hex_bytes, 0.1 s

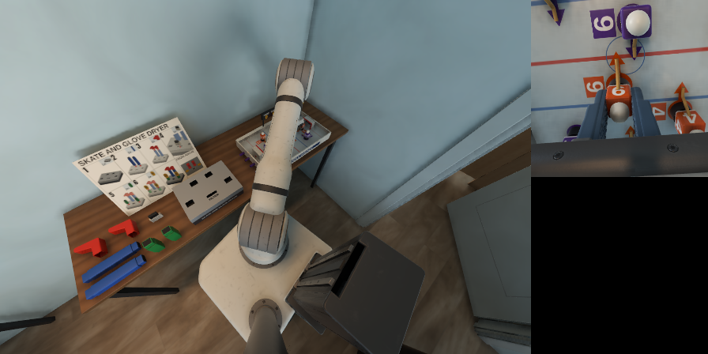R 147 729 765, 0 100 -1, -62 0 78, 23. Base. Head -49 58. Camera 1584, 0 85 53, 100 0 0

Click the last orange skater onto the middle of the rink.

803802819800800800FF3800800800800800
